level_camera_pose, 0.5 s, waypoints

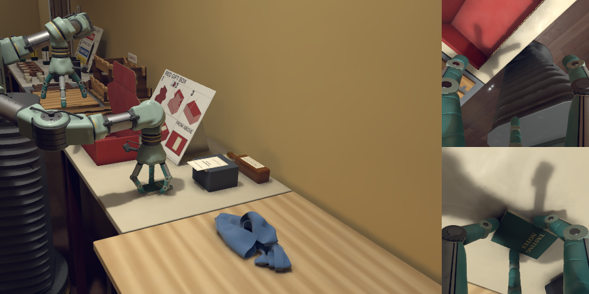R -187 621 1234, 0 100 0, 79 0 61, 60, tips 0 -35 145, 35 18 146, -34 17 146. L -548 429 1534, 0 100 0, 31 0 -95, 142, tips 0 82 147, 71 -41 147, -71 -41 147. Base. Camera 635, 2 36 93, 100 -5 0
R453655558500600500579500561060t500500500i500500500m500500500 L363607633500600500531500405142t500500500i500500500m500500500 B500500500

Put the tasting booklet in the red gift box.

R453648558500600500579500561044t500508498i483492495m517493495
